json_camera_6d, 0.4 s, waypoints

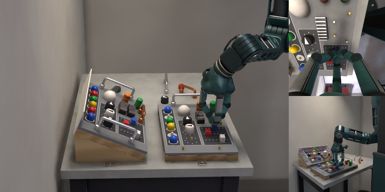R 207 70 1415, -2 92 39, 88 20 -43, 0, tips 0 -6 152, 5 3 152, -5 3 152. Base. Camera 1546, 1 -92 -40
{"arm": {"position": [0.207, 0.070, 1.415], "rotation": [0.470, -0.340, 0.815, 0.883, 0.200, -0.425], "gripper": 0.000, "thumb": [0.000, -0.006, 0.152], "index": [0.005, 0.003, 0.152], "middle": [-0.005, 0.003, 0.152]}, "base": [0.000, 0.000, 0.000]}

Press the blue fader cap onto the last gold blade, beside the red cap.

{"arm": {"position": [0.208, 0.077, 1.418], "rotation": [0.468, -0.349, 0.812, 0.883, 0.191, -0.428], "gripper": 0.058, "thumb": [0.000, 0.026, 0.123], "index": [-0.033, -0.019, 0.107], "middle": [0.033, -0.019, 0.107]}, "base": [0.000, 0.000, 0.000]}
